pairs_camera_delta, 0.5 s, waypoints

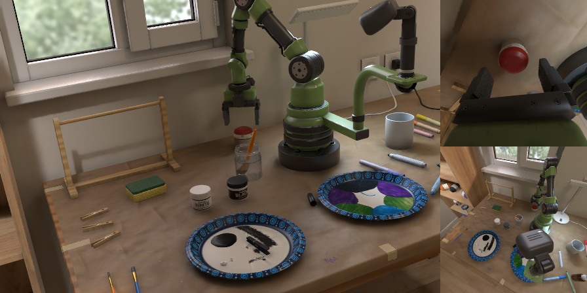R 70 -84 1618, 9 92 37, 98 -1 -21, 86. Camera 1372, -9 -92 -37

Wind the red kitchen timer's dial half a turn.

position x=+4 y=+34 z=+16 grip=-10
